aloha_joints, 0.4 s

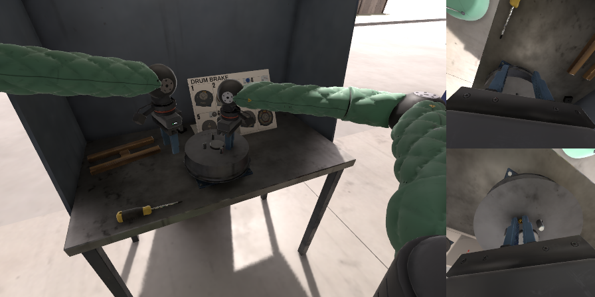R joints 83 65 -85 112 -93 90 -167, 709 -388 931, 0 0 -100, -55 83 0, 10. L joints 109 10 -109 96 108 -73 0, 715 -172 1002, 0 0 -100, 99 17 0, 50. Torso joints 629. Base. Head -29 36. Camera 141 -48 1404, 71 -39 -59, -48 -88 0
[1.908, 0.176, -1.898, 1.668, 1.881, -1.281, -0.006, 0.45, 1.454, 1.142, -1.487, 1.953, -1.631, 1.563, -2.921, 0.09, 0.629, 0.000, 0.000, 0.000, -0.501, 0.624]

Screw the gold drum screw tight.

[1.909, 0.176, -1.898, 1.668, 1.881, -1.281, -0.005, 0.45, 1.444, 1.141, -1.475, 1.954, -1.634, 1.569, -2.618, 0.00, 0.629, 0.000, 0.000, 0.000, -0.499, 0.625]
